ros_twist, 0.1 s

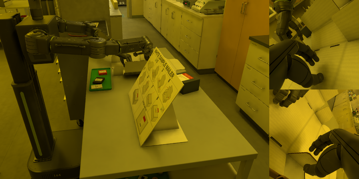R 694 -63 63, 30 -3 -95, 8 100 -1, 28, tips 13 19 104, 20 59 105, 5 60 106, -8 34 55, -18 33 50. L 561 21 21, 26 -27 -92, -64 67 -38, 25, tips 12 -22 103, 20 -60 105, 5 -59 105, -8 -34 55, -18 -32 50. Base. Camera 404 -1365 621, 12 86 -49, 99 -15 -2

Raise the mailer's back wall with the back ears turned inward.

right_twist: {linear: {x: 0.004, y: 0.000, z: -0.004}, angular: {x: 0.00, y: 0.00, z: 0.00}}
right_gripper: {position: 0.028}
right_thumb: {thumb_x: 0.000, thumb_y: 0.000, thumb_z: 0.000}
right_index: {index_x: 0.000, index_y: 0.000, index_z: 0.000}
right_middle: {middle_x: 0.000, middle_y: 0.000, middle_z: 0.000}
right_ring: {ring_x: 0.000, ring_y: 0.000, ring_z: 0.000}
right_little: {little_x: 0.000, little_y: 0.000, little_z: 0.000}
left_twist: {linear: {x: 0.005, y: 0.000, z: -0.003}, angular: {x: 0.00, y: 0.00, z: 0.00}}
left_gripper: {position: 0.030}
left_thumb: {thumb_x: 0.008, thumb_y: 0.022, thumb_z: 0.003}
left_index: {index_x: 0.000, index_y: 0.000, index_z: 0.000}
left_middle: {middle_x: 0.000, middle_y: 0.000, middle_z: 0.000}
left_ring: {ring_x: 0.000, ring_y: 0.000, ring_z: 0.000}
left_little: {little_x: 0.000, little_y: 0.000, little_z: 0.000}
cmd_vel: {linear: {x: 0.000, y: 0.000}, angular: {z: 0.00}}
